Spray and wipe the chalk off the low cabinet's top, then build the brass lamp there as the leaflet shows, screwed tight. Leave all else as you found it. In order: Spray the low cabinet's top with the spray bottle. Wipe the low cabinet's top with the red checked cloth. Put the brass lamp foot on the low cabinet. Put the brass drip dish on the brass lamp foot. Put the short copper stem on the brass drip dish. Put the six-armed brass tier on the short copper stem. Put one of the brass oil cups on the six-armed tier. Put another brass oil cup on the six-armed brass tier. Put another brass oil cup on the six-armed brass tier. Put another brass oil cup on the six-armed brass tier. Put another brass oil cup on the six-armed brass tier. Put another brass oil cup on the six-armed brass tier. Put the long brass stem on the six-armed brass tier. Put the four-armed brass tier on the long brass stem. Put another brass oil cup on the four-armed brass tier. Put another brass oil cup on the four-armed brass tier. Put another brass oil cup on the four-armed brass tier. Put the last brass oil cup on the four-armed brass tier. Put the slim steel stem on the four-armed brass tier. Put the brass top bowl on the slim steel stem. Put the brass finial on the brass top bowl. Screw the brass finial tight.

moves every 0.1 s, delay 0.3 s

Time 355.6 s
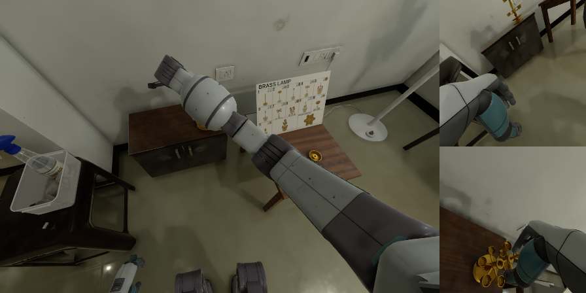C558 R469645408525597502506496600028t521525653i522591655m509554593e543618311 L413724233500600500512500401046t521475653i530409654m506409654e428605114 E493558

R558507480495504506500
R559507482495504506500
R559507483495503506500
R559507483496503506500e547510474
R559507483496503506500e548507473
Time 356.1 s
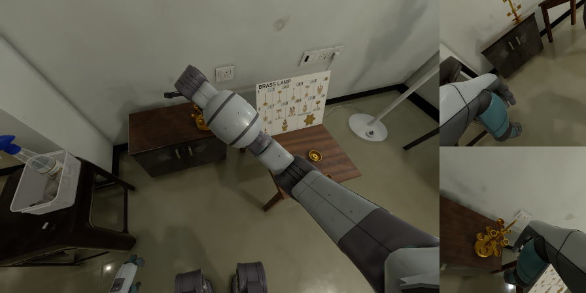C558 R489646390517598497511501599028t521525653i522591655m509554593e563629299 L413724233500600500512500401046t521475653i530409654m506409654e428605114 E493558

R559507482496504505500
R558508482496504505500
R557509481497504504500
R557509481497504504500
R557510480498505504500e542499464
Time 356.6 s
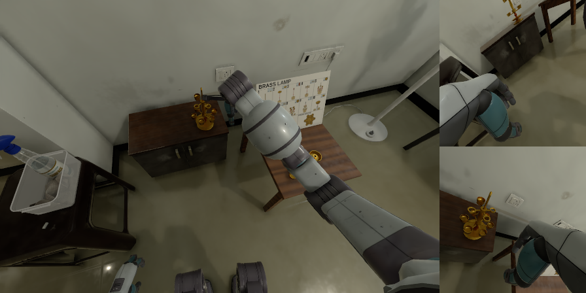C558 R517649381506599490515509598028t521525653i522591655m509554593e586634285 L413724233500600500512500401046t521475653i530409654m506409654e428605114 E493558

R557511479498506504500e542497462
R556512478499506503500
R555512478499506502500
R554513478500506501500
R553514477500507501500
